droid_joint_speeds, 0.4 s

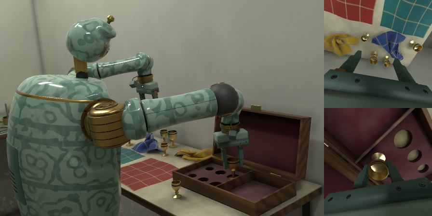R joints 107 15 -113 74 125 -85 10, 578 -88 73, 2 -2 -100, -95 32 -2, 45. L joints 120 68 -100 97 132 -113 76, 507 412 214, 9 2 -100, -18 98 0, 84. Torso joints 264. Base. Camera -231 -1178 586, 44 87 -21, 88 -46 -8

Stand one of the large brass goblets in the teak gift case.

[-0.02, -0.03, -0.04, -0.03, -0.01, 0.06, -0.03, 0.62, 0.00, 0.00, 0.00, 0.00, 0.00, 0.00, 0.00, 0.24, 0.000, 0.000, 0.000, 0.000]
